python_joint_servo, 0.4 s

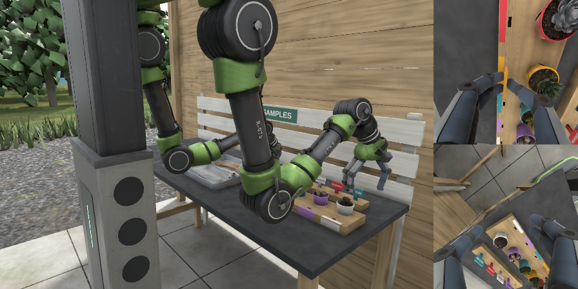R joints 7 8 120 -14 -90 -163, 525 -298 987, 0 1 -100, -88 48 0, 79, tips 0 -49 145, 12 48 146, -12 47 147. L joints -17 7 104 -10 -74 -165, 544 93 889, -3 0 -100, 100 -3 -3, 0, tips 0 8 145, 12 -9 147, -12 -9 147. Torso joints 654. Base. Camera -288 -658 1320, 58 78 -25, 80 -60 -1
right.servo_j([0.116, 0.141, 2.095, -0.240, -1.575, -2.839])
right.gripper.move(0.079)
right.move_thumb(0.000, -0.049, 0.145)
right.move_index(0.012, 0.048, 0.146)
right.move_middle(-0.012, 0.047, 0.147)
left.servo_j([-0.301, 0.124, 1.811, -0.168, -1.289, -2.878])
left.gripper.move(0.000)
left.move_thumb(0.000, 0.008, 0.145)
left.move_index(0.012, -0.009, 0.147)
left.move_middle(-0.012, -0.009, 0.147)
torso.move(0.654)
base.move(0.000, 0.000, 0.000)

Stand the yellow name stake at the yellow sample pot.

right.move_thumb(0.000, -0.048, 0.145)
right.move_middle(-0.012, 0.048, 0.147)
left.servo_j([-0.302, 0.119, 1.794, -0.169, -1.266, -2.874])
left.move_thumb(0.000, -0.005, 0.139)
left.move_index(0.012, 0.001, 0.142)
left.move_middle(-0.012, 0.002, 0.143)
